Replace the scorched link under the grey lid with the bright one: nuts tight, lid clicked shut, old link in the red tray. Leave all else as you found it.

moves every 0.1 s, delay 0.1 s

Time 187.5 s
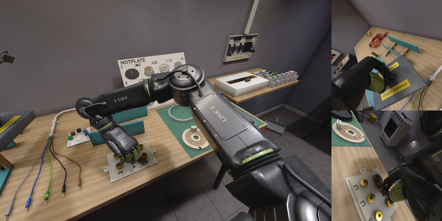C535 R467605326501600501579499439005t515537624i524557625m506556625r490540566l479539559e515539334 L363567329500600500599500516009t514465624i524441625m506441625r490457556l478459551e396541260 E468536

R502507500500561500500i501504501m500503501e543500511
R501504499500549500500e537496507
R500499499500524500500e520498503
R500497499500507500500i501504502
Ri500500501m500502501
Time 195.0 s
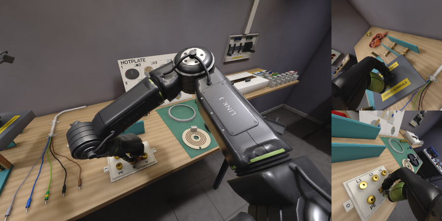C535 R467605325500600500549500587005t515537625i524557626m506557625r490541566l478539560e517527331 L363568329500600500599500516009t516465624i523441625m506442625r490457556l478459551e396541259 E468536

R503499499499440501500
R503499499500441501500
R503499500500441501500
R502499500500443501500e560508500
R501499501500450501500
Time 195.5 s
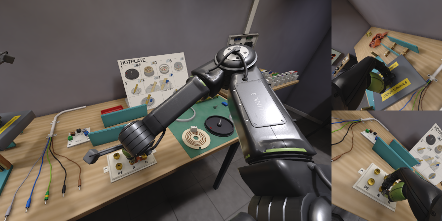C535 R467605325500600499445501583005t515537625i524557626m506557625r490541566l478539560e545528336 L363568329500600500599500515009t516465624i523441625m506442625r490457556l478459551e396541259 E468536

R501499501500458501500
R500499501499463500500
R500501501500473501500
R499506500500487501500
R500507499500507500500e498513505
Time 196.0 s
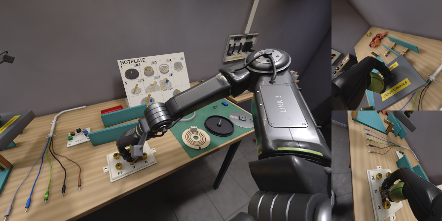C535 R468605325500600500403500524005t515537625i524557626m506557625r490541566l478539560e561530334 L363567329500600500599500516009t516465624i523441625m506442625r490457556l478459551e396541259 E468536

R502507498500526499500e494525509 Lt499482493i499508497
R502506499500538499500m500500501e485527511
R502506499499546499500
R501506499499553499500i501503501
R501506499499558498500
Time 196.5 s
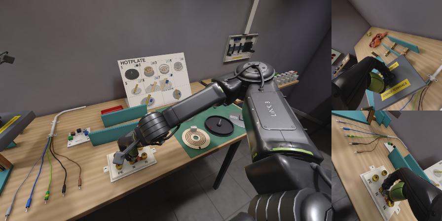C535 R467606325499600500423499564004t515537625i523555625m506557625r490541566l478539560e555538338 L363568329500600500599500516009t515465624i523441625m506441625r490457556l478459551e396541260 E468536

R501506498500561498500i501504501m500500501e430494497
R501506498500562498500e433495492
R500506498500561498500i501505502e440490486
R500506498499562499500i501506502m500501502e447483481
R500505498500562499500t501500500m500502502e458490483
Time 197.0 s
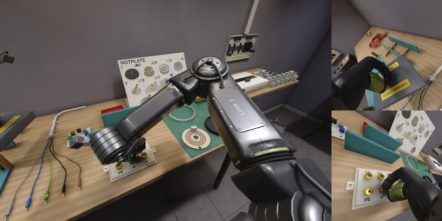C535 R467606326500600500521500598003t515537625i523554624m506556625r490541566l478539560e524533336 L363567329500600500599500516009t515465624i524441625m506441625r490457556l478459551e396541260 E468536

R500506499500562499500i501507502
R500506499500562500500i502507502
R500506500500561500500
R500506500500561500500
R501506500501562500500e502517506
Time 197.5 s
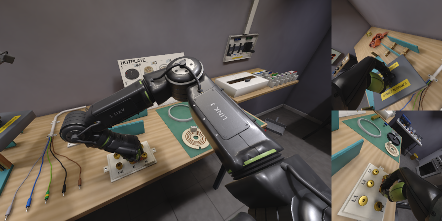C535 R467606326500600500597500524004t515537625i523556625m506557625r490541566l478539560e510534331 L363568330500600500599500516009t515465624i524441625m506441625r490457556l478459551e396541260 E468536

R501507501501562500500e510513508
R501507501500561500500e518510510
R502507501500562500500i501506502m500500501e528511513
R502507500501561499500e536508513
R502507500501562499500e543503512
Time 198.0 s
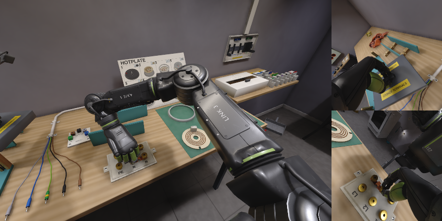C535 R467606326500600500565500424005t515537625i524557625m506557625r490541566l478539560e518539336 L363568329500600500599500516009t515465624i524441625m506441625r490457556l478459551e396541260 E468536

R502504500500548499500m500500501
R502500500500525499500
R501497499i501504502 Lt501482493
Ri501500500
R501498498500487500500i499496499m500499499
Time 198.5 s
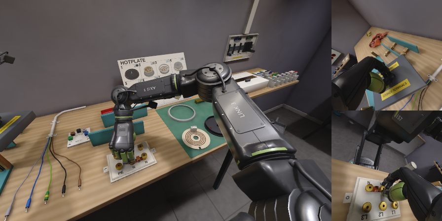C535 R467606326500600500504500400008t515537625i525562627m506558627r490541566l478539560e532539338 L363568329500600500599500515009t515465624i524441625m506441625r490457556l478459551e396541259 E468536

R501499498500463501500i499495498
R500499498501446501500
R499499498501440500500
R499498498500439499500e463495486
R500499498500439499500
